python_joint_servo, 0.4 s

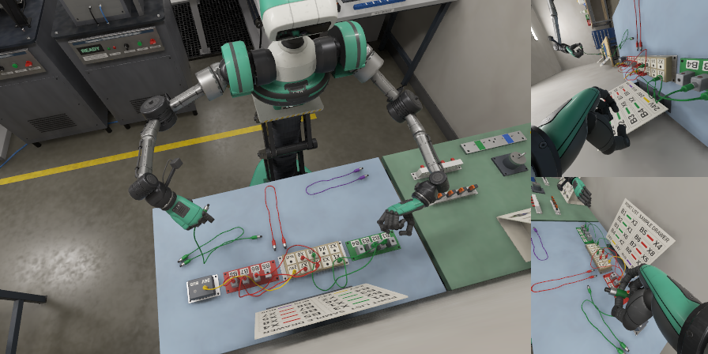R joints 52 75 -36 81 112 -82 -32, 461 -414 1164, -16 22 -96, 79 62 1, 1, tips 18 36 105, 20 60 107, 6 45 62, -10 43 56, -22 42 50. L joints 56 38 -45 63 113 -59 -138, 659 176 1090, 79 -34 -51, 40 92 1, 15, tips 17 -26 106, 17 -68 108, 6 -43 74, -10 -40 66, -21 -39 59. Torso joints 384. Base. Camera 828 -275 2021, -46 9 -88, 23 97 -3
right.servo_j([0.910, 1.314, -0.621, 1.405, 1.950, -1.436, -0.552])
right.gripper.move(0.001)
right.move_thumb(0.018, 0.036, 0.105)
right.move_index(0.020, 0.060, 0.107)
right.move_middle(0.006, 0.045, 0.062)
right.move_ring(-0.010, 0.043, 0.056)
right.move_little(-0.022, 0.042, 0.050)
left.servo_j([0.986, 0.655, -0.782, 1.096, 1.973, -1.027, -2.401])
left.gripper.move(0.015)
left.move_thumb(0.017, -0.026, 0.106)
left.move_index(0.017, -0.068, 0.108)
left.move_middle(0.006, -0.043, 0.074)
left.move_ring(-0.010, -0.040, 0.066)
left.move_little(-0.021, -0.039, 0.059)
torso.move(0.384)
base.move(0.000, 0.000, 0.000)

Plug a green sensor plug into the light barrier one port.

right.servo_j([1.141, 1.351, -0.564, 1.580, 1.647, -1.508, -0.401])
right.gripper.move(0.000)
right.move_thumb(0.019, 0.045, 0.101)
right.move_index(0.020, 0.050, 0.102)
right.move_ring(-0.010, 0.044, 0.056)
left.servo_j([0.986, 0.655, -0.782, 1.095, 1.973, -1.028, -2.402])
left.move_thumb(0.017, -0.025, 0.106)
left.move_ring(-0.010, -0.041, 0.065)
